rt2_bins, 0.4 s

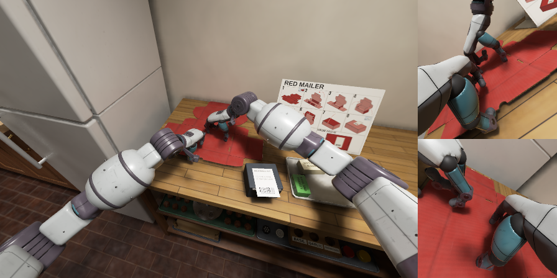R 806 -58 22, 1 -1 -100, 59 81 0, 59, tips 18 4 153, 19 112 154, 9 54 92. L 694 36 29, 22 -9 -97, -88 41 -23, 37, tips 23 -18 141, 23 -96 141, 8 -54 93. Base. Head -2 44. Camera 189 -1 594, 72 -2 -70, -3 -100 0

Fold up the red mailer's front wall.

0 128 128 128 128 128 128 134 128 128 128 128 128 128 128 128 128 135 126 144 119 109 130 209 127 126 127 128 128 128 128 128 128 128 128 128 128 128
